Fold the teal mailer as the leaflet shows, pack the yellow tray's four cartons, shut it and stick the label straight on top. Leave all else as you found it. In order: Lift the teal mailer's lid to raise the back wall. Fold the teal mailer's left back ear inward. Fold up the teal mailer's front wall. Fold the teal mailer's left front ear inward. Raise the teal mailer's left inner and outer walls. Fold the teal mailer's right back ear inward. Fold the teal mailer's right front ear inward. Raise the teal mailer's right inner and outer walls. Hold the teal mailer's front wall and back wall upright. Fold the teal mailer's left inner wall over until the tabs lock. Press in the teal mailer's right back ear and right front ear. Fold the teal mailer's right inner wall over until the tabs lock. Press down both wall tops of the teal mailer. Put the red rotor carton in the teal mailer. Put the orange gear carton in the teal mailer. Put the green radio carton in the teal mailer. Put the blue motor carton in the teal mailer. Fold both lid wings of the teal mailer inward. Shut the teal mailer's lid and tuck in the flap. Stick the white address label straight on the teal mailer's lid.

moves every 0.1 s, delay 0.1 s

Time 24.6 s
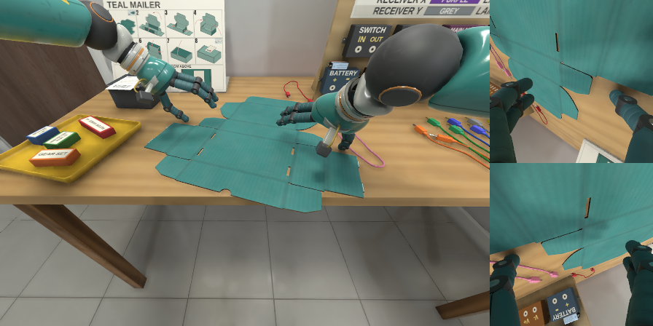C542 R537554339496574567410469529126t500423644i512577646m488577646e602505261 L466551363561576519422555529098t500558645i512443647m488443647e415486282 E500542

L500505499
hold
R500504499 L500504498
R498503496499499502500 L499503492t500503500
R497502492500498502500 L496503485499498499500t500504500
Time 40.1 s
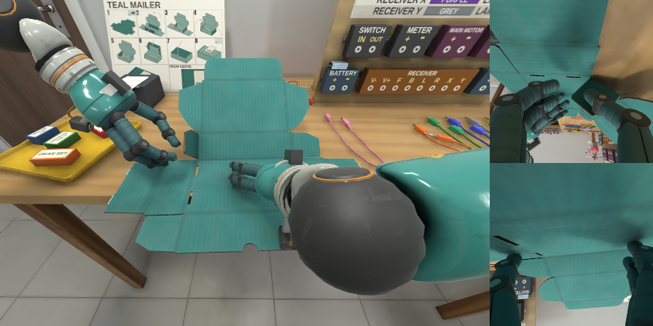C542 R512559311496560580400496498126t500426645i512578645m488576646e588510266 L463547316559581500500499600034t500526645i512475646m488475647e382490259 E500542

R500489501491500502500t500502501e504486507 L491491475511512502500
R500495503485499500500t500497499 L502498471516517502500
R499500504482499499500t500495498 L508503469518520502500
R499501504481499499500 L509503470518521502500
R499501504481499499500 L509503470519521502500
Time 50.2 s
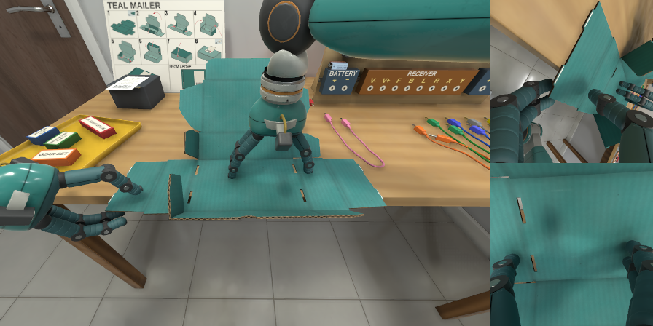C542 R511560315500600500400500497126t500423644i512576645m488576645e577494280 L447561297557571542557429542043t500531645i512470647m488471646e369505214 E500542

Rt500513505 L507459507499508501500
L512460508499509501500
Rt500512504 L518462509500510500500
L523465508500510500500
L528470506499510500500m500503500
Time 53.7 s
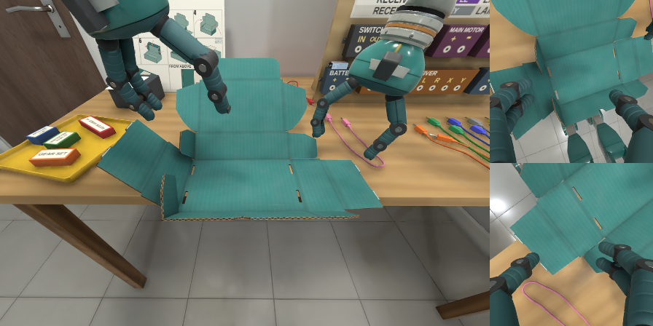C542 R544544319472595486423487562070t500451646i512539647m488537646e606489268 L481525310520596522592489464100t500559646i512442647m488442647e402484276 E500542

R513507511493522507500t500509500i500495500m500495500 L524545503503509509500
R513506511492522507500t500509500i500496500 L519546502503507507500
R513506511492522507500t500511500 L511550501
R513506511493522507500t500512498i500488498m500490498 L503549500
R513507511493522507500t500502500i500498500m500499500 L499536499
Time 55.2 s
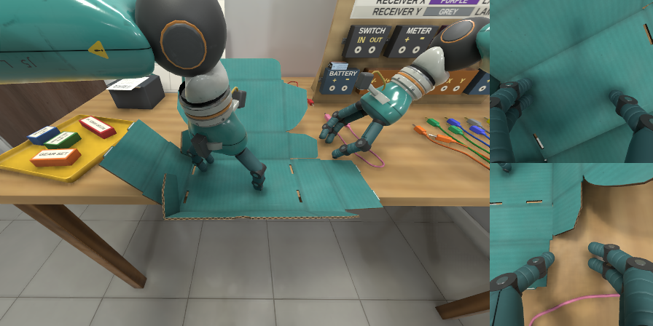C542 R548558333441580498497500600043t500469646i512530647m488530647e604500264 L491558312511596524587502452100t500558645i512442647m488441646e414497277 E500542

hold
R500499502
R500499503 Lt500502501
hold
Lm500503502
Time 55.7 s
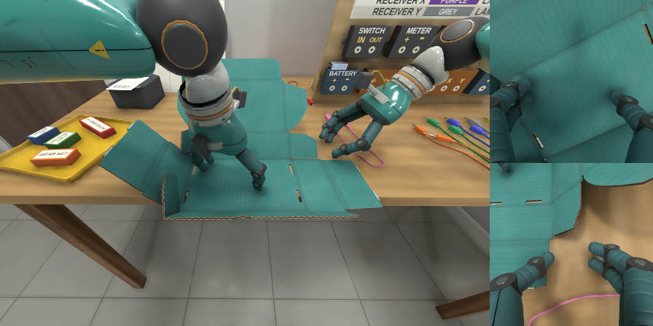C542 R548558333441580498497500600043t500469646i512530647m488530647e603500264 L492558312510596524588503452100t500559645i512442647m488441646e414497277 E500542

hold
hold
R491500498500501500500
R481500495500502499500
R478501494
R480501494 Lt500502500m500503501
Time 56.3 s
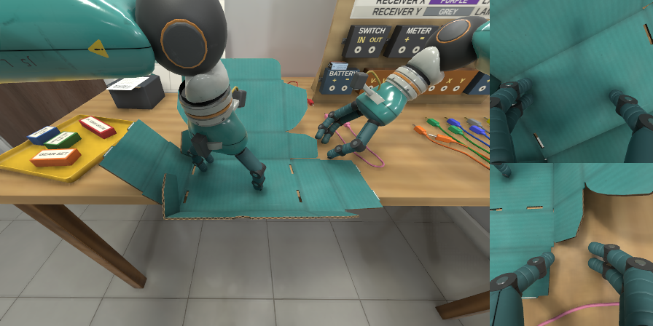C542 R543557332441581499499500600043t500469646i512530647m488530647e603501263 L491558312510596524588503452100t500559646i512442647m488442647e414497277 E500542

R487496488
R494490482
R496488480
R493490479
R487491482
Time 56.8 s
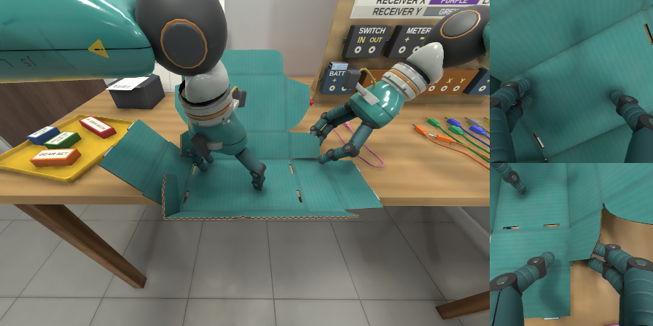C542 R538554323442581500499500600044t500469646i512531647m488530647e609501258 L491558312510596524588503452100t500559646i512442647m488442647e414497277 E500542

R481492487 Lm500502501
R476494493i500498500 Lm500502500
R474497498i500498500
R475501504
R478504509
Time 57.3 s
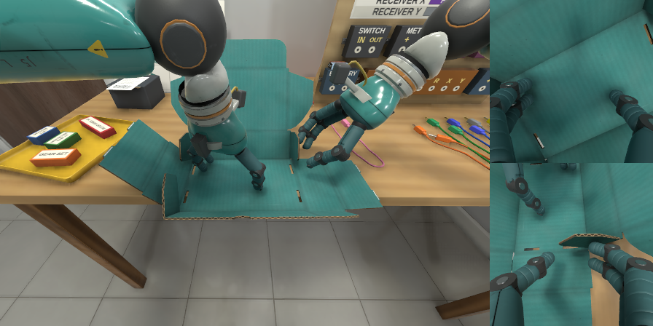C542 R527551318442581499499500600043t500469646i512530647m488530647e606502260 L491558312510596524587503452100t500559646i512442647m488442646e414497277 E500542

R487504508 Lt500501500
hold
R500501501 Lm500503502
R500501501i500501500 Lt500501500
Lm500503502
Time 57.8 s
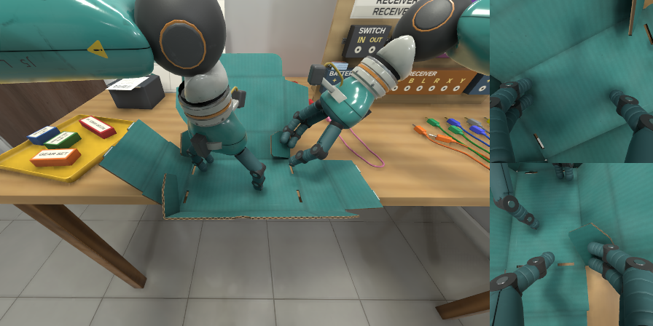C542 R522551320441581499499500600043t500469646i512528647m488530647e603503262 L491558312511596524587503452100t500559645i512442647m488442646e414497277 E500542

hold
R500502501i500502500
hold
R500502501i500502500
hold
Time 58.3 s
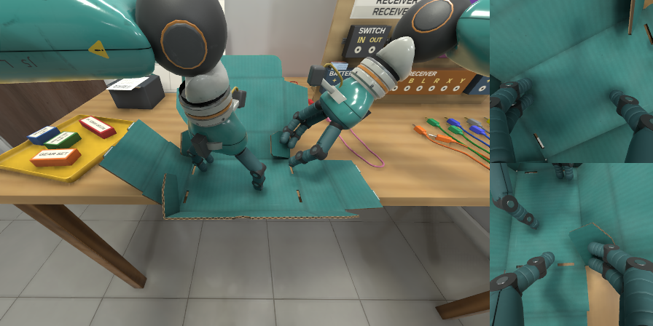C542 R522552320441581499499500600043t500469646i512529646m488530647e603503262 L491558312510596524588503452100t500559645i512442647m488442646e414497277 E500542

hold
hold
R490503504500500493500
R481504506500500487500i500502501e480489523
R486501504500500491500
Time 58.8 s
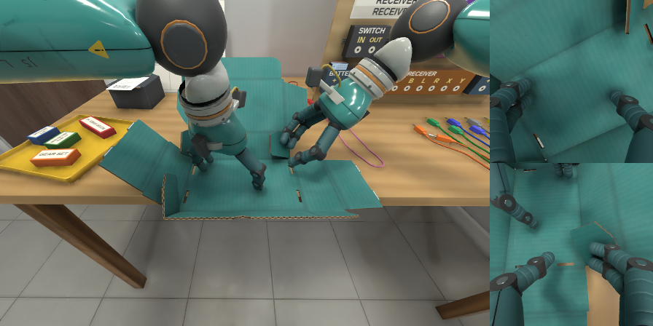C542 R519553321447585499499500600043t500469646i512530646m488530647e598501267 L491558312510596524588503452100t500559645i512442647m488442647e414497277 E500542

R500499499500500499500i500501500 Lt500501501
R517496495500500507500i500499500
R529493493500500512500
R537493495499500509500
R540495495
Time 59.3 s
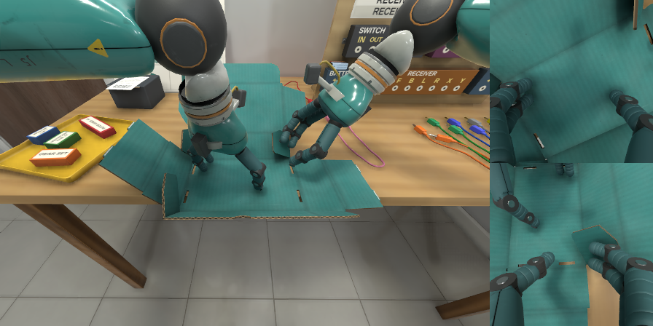C542 R525550319442581500499500600043t500469646i512530647m488530647e607500260 L491558312510596524588503452100t500559646i512442647m488442647e414497277 E500542

R538500482
R534505467500500500500
R532507459
R529507457
R513510456
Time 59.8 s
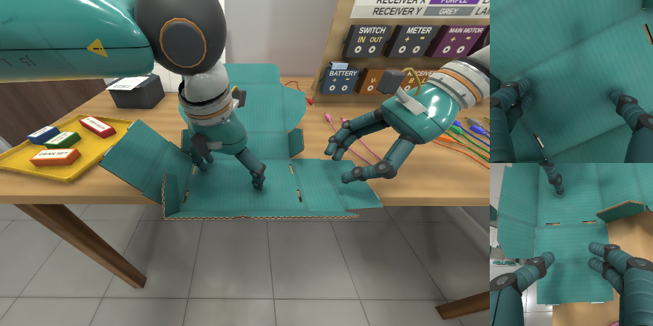C542 R545551303441581500499500600043t500469646i512530647m488530647e624497241 L491558312510596524587503452100t500559646i512442647m488442647e414497277 E500542

R496513457 Lt500501500
R486510475e504501490
R482506495
R480505504
R481505506
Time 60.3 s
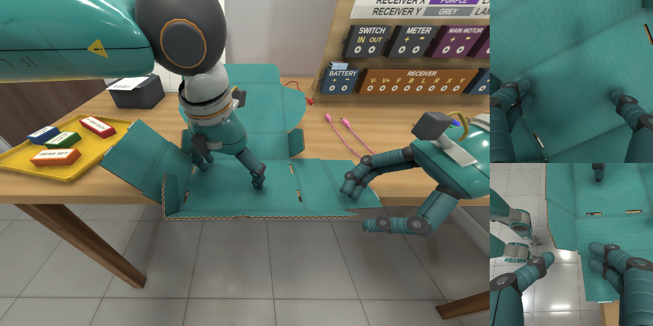C542 R541555289441581500499500600043t500469646i512530647m488530647e625499237 L491558312510596524588503452100t500559646i512442647m488442647e414497277 E500542

R488497512
R495490519
R495489523
R492490523
R486492520
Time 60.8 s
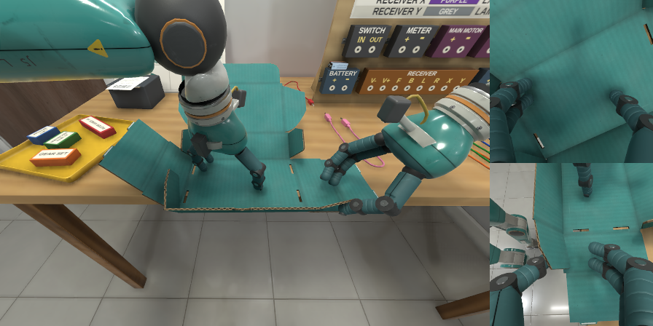C542 R535552298441581499499500600044t500469646i512530647m488530647e620500245 L491558312510596524588503452100t500559646i512442647m488442647e414497277 E500542

R481494516
R477496510
R476498505
R476501499
R477505493500500499500t500500499
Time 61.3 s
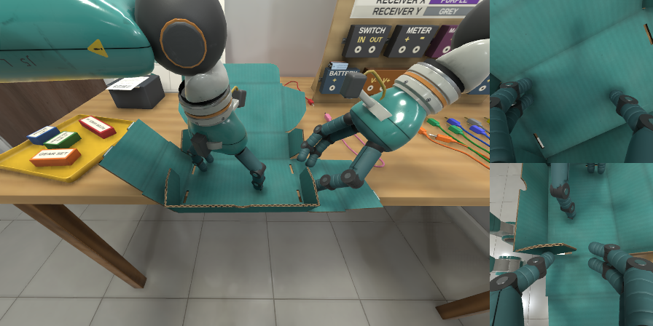C542 R525549303441581499499500600043t500469646i512530647m488530647e612502253 L491558312510596524588503452100t500559646i512442647m488442647e414497277 E500542

R480508491500500493500
R485508492500500487500 Lm500504501
R493503497
R502499503500500500500t500498501
R511494507500500508500
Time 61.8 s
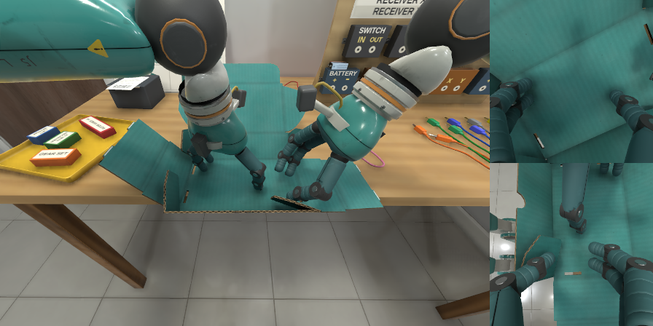C542 R517552300451587499499500600043t500470645i512530647m488530647e608503258 L491558312510596524588503452100t500560645i512442647m488442646e414497277 E500542

R520491509499500511500
R531492508500500508500
R536494505
R524497502 Lt500499500m500503502
R509499501t500501500
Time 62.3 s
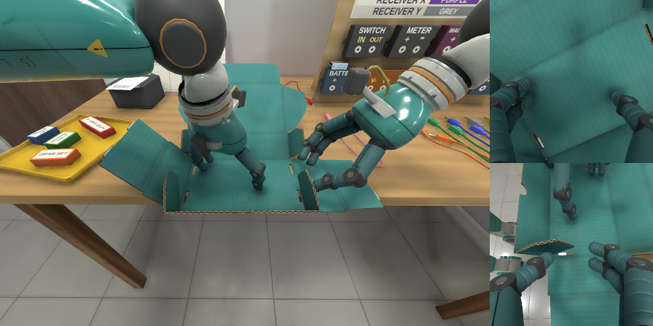C542 R531548303441581500499500600044t500468646i512530647m488530647e617499250 L491558312510596524587503452100t500559645i512442647m488442646e414497277 E500542

hold
hold
hold
Lm500504501
R501501501501499500500 Lt500500501
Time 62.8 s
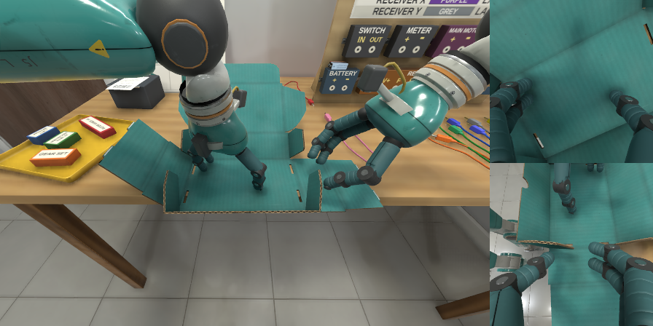C542 R531547303441581499499500600044t500469646i512530647m488530647e617499250 L491558312510596525588503452100t500559645i512442647m488442647e414497277 E500542

R508503497510495501500
R516504493520489501500
R520504490525486502500
R520504490526486502500
R519505490526486502500
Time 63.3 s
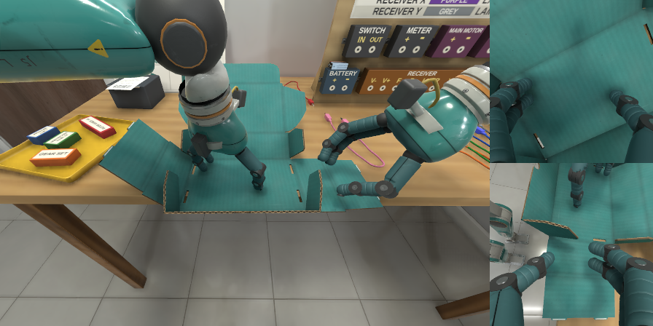C542 R538549299438577513483470594043t500469646i512530647m488530647e626498236 L491558312510596524588503452100t500559645i512442647m488442647e414497277 E500542

R519505491525486502500
R520505491525486502500
R520505491525486502500
R520506491525486501500
R520506491526486501500 Lm500504501
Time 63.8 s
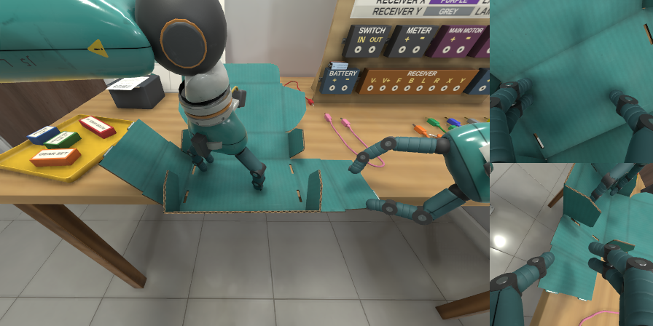C542 R548550294429564530464431562043t500469646i512530647m488530647e632496216 L491558312510596524587503452100t500559645i512442647m488442647e414497277 E500542

R519506491526486502500
R518509493524487502500
R515520499517490501500
R509530505510494500500
R499522509
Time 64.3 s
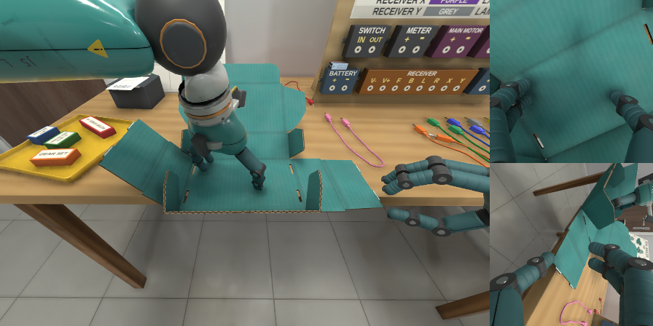C542 R557557291420548536458412522043t500469646i512530647m488530647e626509203 L491558312510596524587503452100t500559645i512442647m488442646e414497277 E500542

R490508512
R487501514
R488497513
R490482510498498495500e511482520
R492466508496496491500e521464527
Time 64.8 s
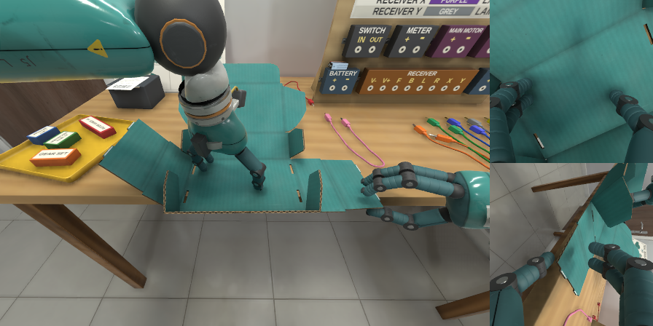C542 R553560297420547536457412520043t500469646i512530647m488530647e624512208 L491558312510596524587503452100t500559645i512442647m488442646e414497277 E500542

R489460509495495489500e519459535 Lm500505502
R484461511495495488500
R478463512495494488500
R474466510496494489500
R470470507497495492500
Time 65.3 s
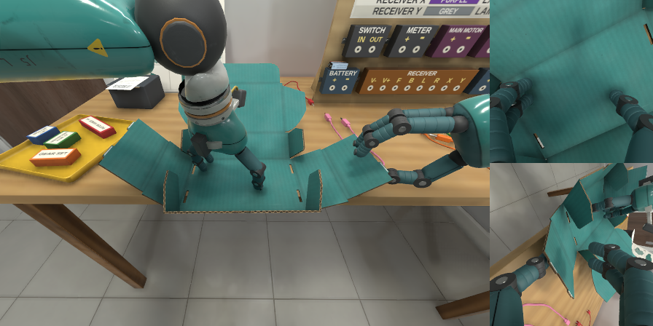C542 R544539302430567524437426521045t500468646i512530647m488530647e630492232 L491558312510596524588503452100t500559646i512442647m488442647e414497277 E500542

R466475504498495495500
R462481501499494498500
R460485500499494500500t500502499
R459492500499494500500
R458499501500495500500
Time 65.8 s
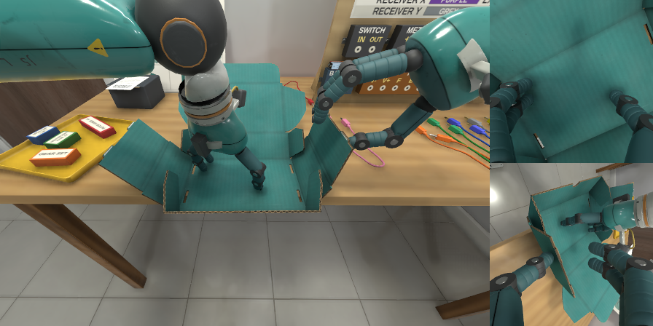C542 R525528302432572515430431516044t500468646i512530647m488530647e621494249 L491558312510596524587503452100t500559646i512442647m488442647e414497277 E500542

R458506500500496501500t500502500
R465509500 Lm500505501
R498505501500501500500
R534499502500503500500t500502500
R552497502500505500500t500501500
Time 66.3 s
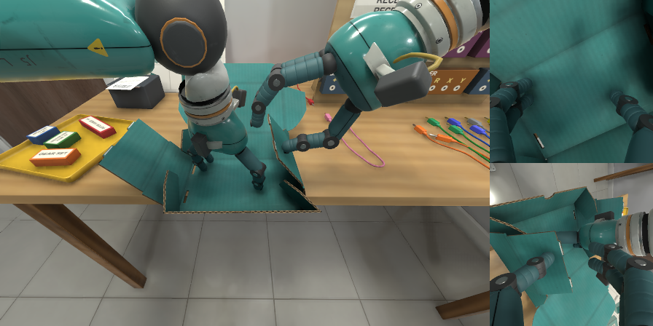C542 R514529302432572513429431513043t500470645i512530647m488530647e617496253 L492558312510596524587503452100t500560646i512442647m488442646e414497277 E500542

R553499502500506501500
R552506502500506500500
R548511502500506500500t500499500
R529509502
R511504502
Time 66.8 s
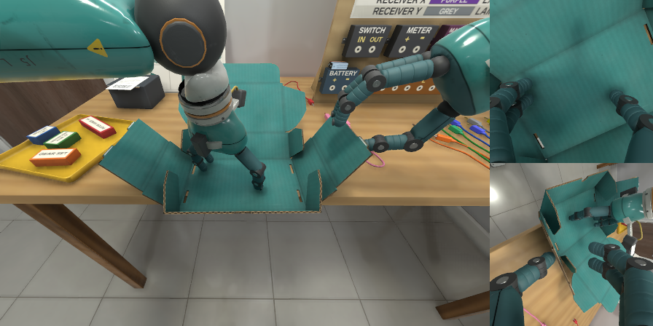C542 R538531303433572519431431520042t500470645i512530647m488530647e629490238 L491558312510596524587503452100t500559646i512442647m488442646e414497277 E500542

hold
hold
R509495498t500495500i500504500m500504500 L499503500500498501500
R518488495499501500500t500487500i500512500m500513500 L500496502500495501500t500499500
R516486494497505501500t500479500i500520500m500521500 L503496510500486500500
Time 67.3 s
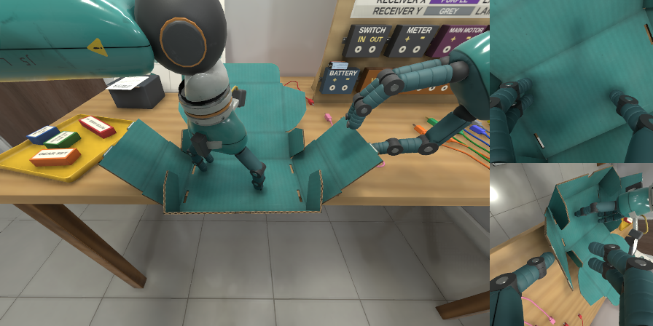C542 R544530302434572520431431521047t500467645i512531647m488531647e632485233 L491557312509597524588503453100t500560646i512442647m488444647e414497277 E500542

R508488496495509501500t500474500i500526500m500526500 L506498519500476500500m500499500
R502490498493513501500t500472500i500527500m500528500 L507502522500471500500m500497499
R499490499492514502500t500474499i500529498m500523499 L507502522500472500500t500501500m500496499
R498490499492515502500t500474494i500528493m500528493 L505502521500478500500
R498491499492515502500t500475489i500528487m500528487 L504502519500485500500e519502501
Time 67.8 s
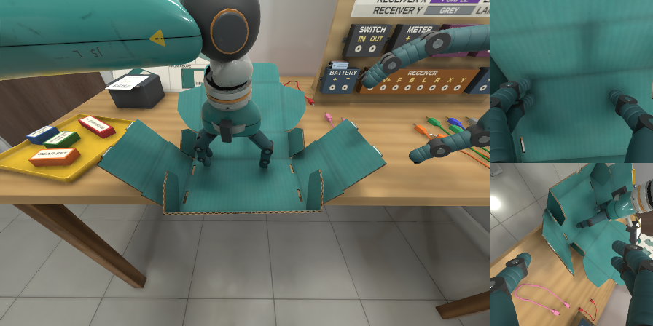C542 R547523300437573525439433542122t500430645i512569647m488567647e634479231 L494556322498597526600503496099t500559646i512442647m488443647e427498279 E500542

R496492500492515502500t500474484i500529483m500531483 L502502519
R495494501492515502500t500479484m500522486 L501502518
R492500503492515502500t500486488 L500502519
R489506504492515502500t500494494 L501502518
R487508505492515502500 L500501518
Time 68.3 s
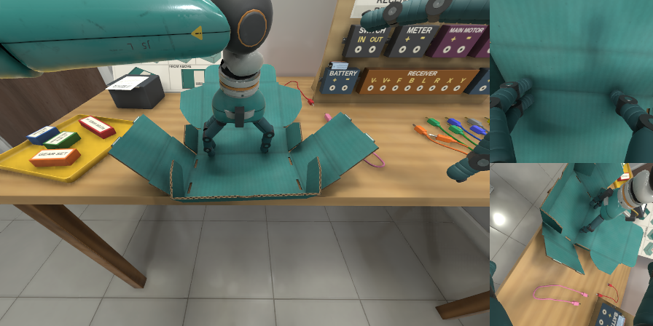C542 R544520301443575532457439566126t500399627i512602629m488601629e633479234 L495557333496597525600503505100t500559646i512442647m488443647e433496281 E500542

R487507505492515502500 L500501515
R487507505492515502500 L500500498
R487508505492515502500 L499499479500499500500
R487507505492515501500 L497500470500497500500
R487507505491515501500 L497501470500497500500
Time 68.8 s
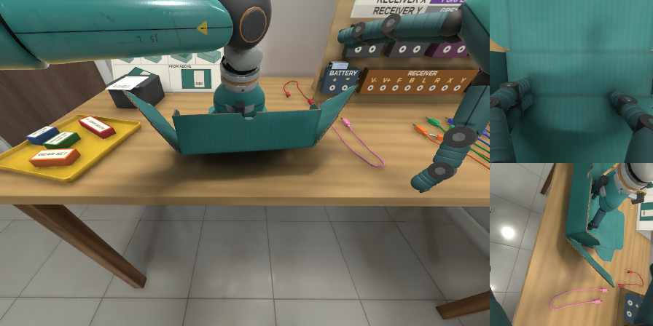C542 R537524304450579536480449584126t500398626i512602629m488601629e627487243 L494556332496597526600503506100t500559646i512442647m488442647e431497280 E500542

R487507506492515502500 L498504475500497500500
R487509506492515502500 L499506482
R488514506492515502500 L500510490
R489520507492515502500 L500513496
R489523507492514501500e483516511 L500513498
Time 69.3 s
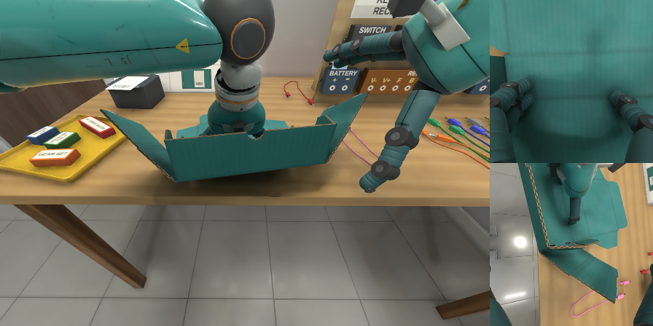C542 R530530308458583537507463592126t500398626i512602629m488601629e618496251 L494558322495596527600502510100t500559646i512442647m488442646e428499279 E500542

R489525508492514501500e482516511 Le502509496
R489524509492515501500
R490521508493514502500
R493512505496509501500 Lm500502501
R498504502 Lm500502502
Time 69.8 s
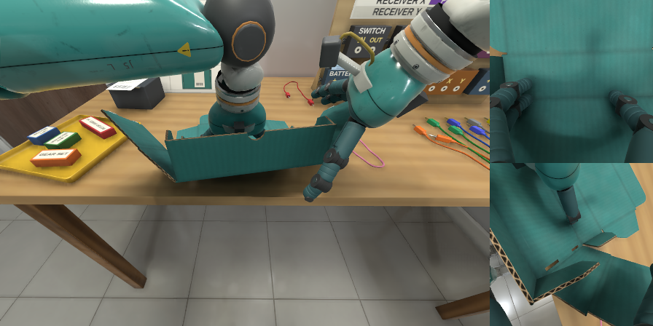C542 R525542311465587535532476592126t500398626i512602629m488601629e609504255 L494558323496596527600502510099t500558645i512442647m488441646e428501278 E500542

Lt500502500m500503502
hold
hold
Lm500504502
R500498501 Lt500503500
hold
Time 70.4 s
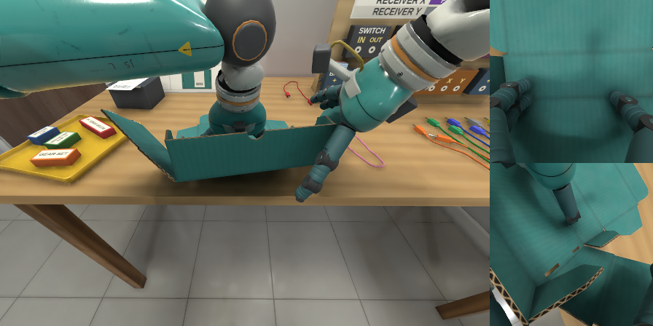C542 R525542312466587535533476591126t500398626i512602629m488601629e609504256 L494558323495596527600502510100t500558645i512442647m488441646e428500278 E500542

R500498502
hold
Lm500504501
Lt500503501
R501499498500499500500 L498508498
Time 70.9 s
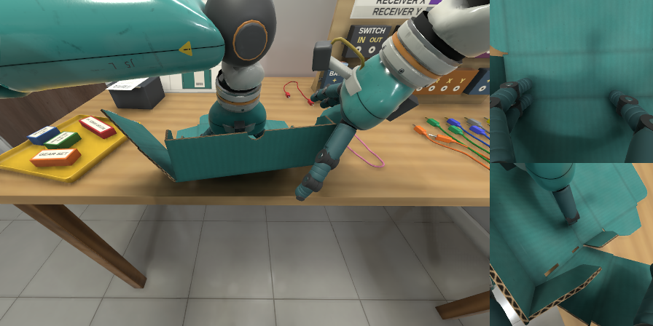C542 R525542312466587535533476591126t500398626i512602629m488601629e609504256 L494558323495596527599503510100t500559645i512442647m488441646e428500278 E500542

R503498493500496500500 L499499498498499500500m500505502
R505497489500494500500 L500493498495497499500
R506496486500494500500 L503489497491493498500m500502501
R505497485500494500500 L503489497488491497500t500498499m500498499
R505498486499494501500 L503492496486490496500m500497498
